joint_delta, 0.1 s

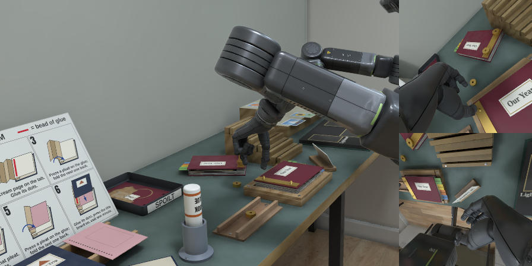R joints 101 62 -80 80 -45 111 -106, 417 -279 181, -69 71 -12, 17 0 -99, 26, tips 16 26 125, 21 67 126, 4 67 125, -12 68 121, -27 69 110. L joints 131 25 -119 118 68 -61 93, 491 46 83, 0 0 -100, -99 12 0, 29, tips 15 -14 125, 15 -72 126, 6 -44 74, -10 -40 66, -21 -39 59. Torso joints 178. Base. Camera -93 1082 495, 57 -78 -26, -82 -57 -6

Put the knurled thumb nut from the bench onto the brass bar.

R502501501501501501503500i500500500m500500500r500500500l500500500 L501437502451544407638494t500498499i500505499m500500500r500500499l500500499 T499 B500500500
